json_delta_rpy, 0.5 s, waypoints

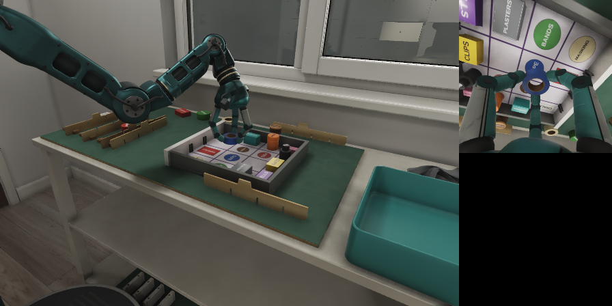R 504 -290 88, 0 1 -100, 18 98 1, 42, tips 0 -29 152, 25 14 152, -26 15 152. Base. Camera -162 -692 407, 77 47 -43, 53 -85 1

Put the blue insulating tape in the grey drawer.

{"arm": {"position": {"x": 0.5, "y": -2.8, "z": -39.7}, "rotation": {"roll": -0.6, "pitch": -0.2, "yaw": 0.0}, "grip": 0.18, "thumb": {"thumb_x": 0.0, "thumb_y": 4.2, "thumb_z": -1.2}, "index": {"index_x": -5.9, "index_y": -5.0, "index_z": -2.0}, "middle": {"middle_x": 5.6, "middle_y": -3.2, "middle_z": -2.5}}}
